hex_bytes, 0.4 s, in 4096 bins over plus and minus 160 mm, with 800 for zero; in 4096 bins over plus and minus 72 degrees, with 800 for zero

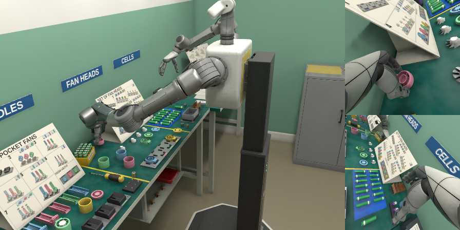R -39 575 2079, 0 100 0, -92 0 -38, 104, tips 9 -10 133, 25 112 135, 6 113 135, -11 113 131. L -458 823 1553, 0 100 0, 8 0 -100, 30, tips 13 -19 134, 16 -83 135, 7 -47 75, -11 -44 67. Base. Camera 863, -1 40 92, 100 4 0

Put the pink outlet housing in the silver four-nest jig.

7FF80180180080080000080080080080080080080080080080080080098F8A55D87FF7FFBDBDC28008008008008008008007FF7CF8007F17CF800800800
